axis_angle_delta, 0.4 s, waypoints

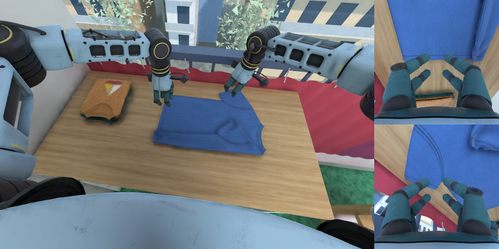R 588 -121 86, 8 11 -99, -82 58 0, 25, tips 18 -21 131, 19 20 131, -19 20 131, -19 -20 131. L 494 151 84, -8 0 -100, -100 0 8, 24, tips 18 20 131, 19 -20 131, -19 -20 131, -19 20 131. Base. Head 8 60. Camera 125 10 561, 49 7 -87, 14 -99 0

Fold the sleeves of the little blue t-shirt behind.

right position: -0.4 0.0 0.3; rotation: 0.04 -1.00 0.08 0.3; gripper: 2.4; thumb: 0.0 0.0 0.0; index: 0.0 0.0 0.0; middle: 0.0 -0.1 0.0; ring: 0.0 0.1 0.0
left position: -0.4 0.0 0.3; rotation: -0.03 -1.00 -0.01 0.3; thumb: 0.0 0.0 0.0; index: 0.0 0.0 0.0; middle: 0.0 0.0 0.0; ring: 0.0 0.1 0.0
base: 2.2 0.0 0.0
